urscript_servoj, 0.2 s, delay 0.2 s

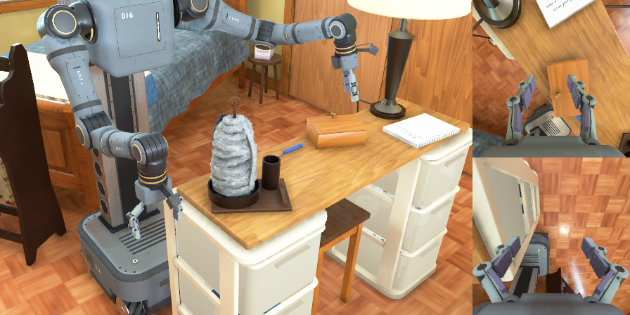R joints 24 0 86 0 -110 0, 531 -216 696, 0 0 -100, 0 -100 0, 106. L joints 20 61 88 47 -101 -130, 486 565 848, 12 22 -97, 82 -57 -3, 60. Torso joints 583. Camera 1394 -670 1462, -67 55 -51, 63 78 1
servoj([0.4105, -0.0004, 1.5061, -0.0015, -1.9157, -0.0004]) # right
rq_move(0) # right
servoj([0.3522, 1.0625, 1.5327, 0.8255, -1.7643, -2.2742]) # left
rq_move(110) # left
set_torso([0.583])

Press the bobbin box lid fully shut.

servoj([0.3982, 1.0703, 1.5069, 0.8234, -1.7927, -2.3050]) # left
